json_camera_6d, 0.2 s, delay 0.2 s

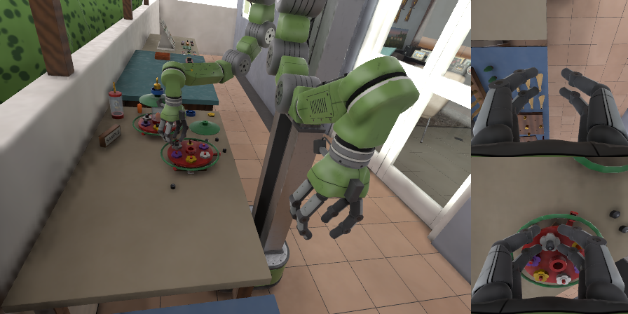R -248 -73 1026, -14 83 54, 58 -38 72, 26, tips 19 -21 146, 18 21 147, -18 21 147, -18 -22 147. L 153 125 476, -13 83 54, 98 3 20, 36, tips 18 26 146, 18 -26 146, -18 -26 146, -18 26 146. Base. Camera 611, 13 -83 -54
{"right": {"position": [-0.248, -0.073, 1.026], "rotation": [-0.803, -0.413, 0.429, 0.580, -0.379, 0.721], "gripper": 0.026, "thumb": [0.019, -0.021, 0.146], "index": [0.018, 0.021, 0.147], "middle": [-0.018, 0.021, 0.147], "ring": [-0.018, -0.022, 0.147]}, "left": {"position": [0.153, 0.125, 0.476], "rotation": [-0.149, -0.558, 0.816, 0.980, 0.027, 0.197], "gripper": 0.036, "thumb": [0.018, 0.026, 0.146], "index": [0.018, -0.026, 0.146], "middle": [-0.018, -0.026, 0.146], "ring": [-0.018, 0.026, 0.146]}, "base": [0.000, 0.000, 0.000]}

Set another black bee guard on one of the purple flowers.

{"right": {"position": [-0.235, -0.115, 1.001], "rotation": [-0.840, -0.387, 0.381, 0.526, -0.405, 0.748], "gripper": 0.027, "thumb": [0.019, -0.021, 0.146], "index": [0.018, 0.021, 0.147], "middle": [-0.018, 0.021, 0.146], "ring": [-0.018, -0.022, 0.146]}, "left": {"position": [0.153, 0.125, 0.476], "rotation": [-0.149, -0.558, 0.816, 0.980, 0.028, 0.197], "gripper": 0.036, "thumb": [0.018, 0.026, 0.146], "index": [0.018, -0.026, 0.147], "middle": [-0.018, -0.026, 0.147], "ring": [-0.018, 0.026, 0.147]}, "base": [0.000, 0.000, 0.000]}
